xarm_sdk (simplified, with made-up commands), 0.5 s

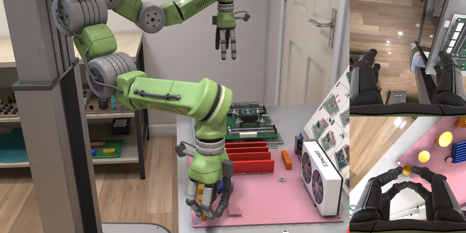R 371 -446 35, 0 0 -100, 58 81 0, 16, tips 18 -17 147, 18 15 146, -18 4 142, -18 -7 143. L 435 355 169, 0 0 -100, 13 -99 0, 126, tips 18 74 147, 18 -74 147, -18 -74 147, -18 74 147. Base. Camera 368 -1186 588, -8 91 -41, 100 7 -4
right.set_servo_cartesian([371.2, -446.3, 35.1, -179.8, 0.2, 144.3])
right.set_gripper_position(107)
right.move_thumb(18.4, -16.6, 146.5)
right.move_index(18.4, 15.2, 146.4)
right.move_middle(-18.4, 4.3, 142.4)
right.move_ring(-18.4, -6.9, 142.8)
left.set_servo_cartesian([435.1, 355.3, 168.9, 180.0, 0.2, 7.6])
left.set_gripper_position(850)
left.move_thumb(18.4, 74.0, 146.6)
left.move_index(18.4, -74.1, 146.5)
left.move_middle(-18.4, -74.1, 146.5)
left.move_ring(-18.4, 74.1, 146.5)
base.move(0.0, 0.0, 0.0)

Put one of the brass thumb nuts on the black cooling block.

right.set_servo_cartesian([376.9, -426.6, 73.8, -179.9, 0.2, 150.4])
right.set_gripper_position(13)
right.move_thumb(18.4, -9.8, 143.6)
right.move_index(18.4, 6.2, 143.3)
right.move_middle(-18.4, 7.0, 143.6)
right.move_ring(-18.4, -9.4, 144.1)
left.set_servo_cartesian([435.1, 355.2, 168.9, 180.0, 0.2, 7.6])
base.move(0.0, 0.1, 0.0)
